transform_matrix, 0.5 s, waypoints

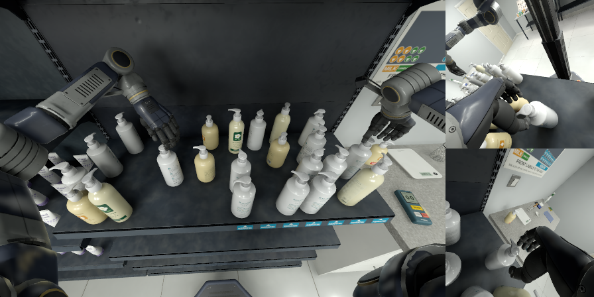R 501 -525 221, 0 0 -100, 39 -92 0, 48, tips 15 15 124, 21 79 125, 4 78 125, -13 79 122, -28 81 109. L 512 175 220, 0 0 -100, 64 77 0, 48, tips 15 -15 124, 21 -79 126, 4 -78 125, -13 -79 121, -27 -81 110. Base. Camera 115 -5 595, 69 -4 -72, -5 -100 0
right matrix: 0.921 0.390 0.000 0.501 0.390 -0.921 0.003 -0.525 0.001 -0.003 -1.000 0.221; gripper: 0.048; thumb: 0.015 0.015 0.124; index: 0.021 0.079 0.125; middle: 0.004 0.078 0.125; ring: -0.013 0.079 0.122; little: -0.028 0.081 0.109
left matrix: -0.766 0.643 -0.002 0.512 0.643 0.766 -0.002 0.175 0.001 -0.003 -1.000 0.220; gripper: 0.048; thumb: 0.015 -0.015 0.124; index: 0.021 -0.079 0.126; middle: 0.004 -0.078 0.125; ring: -0.013 -0.079 0.121; little: -0.027 -0.081 0.110
base: 0.000 0.000 0.000

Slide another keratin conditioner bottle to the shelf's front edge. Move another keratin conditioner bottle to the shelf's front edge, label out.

right matrix: 0.985 0.175 -0.002 0.509 0.175 -0.985 -0.001 -0.542 -0.002 0.001 -1.000 0.220; thumb: 0.015 0.015 0.125; index: 0.022 0.078 0.125; middle: 0.004 0.077 0.125; ring: -0.013 0.078 0.122
left matrix: -0.766 0.643 -0.003 0.512 0.643 0.766 -0.002 0.175 0.001 -0.003 -1.000 0.220; gripper: 0.049; middle: 0.004 -0.078 0.126
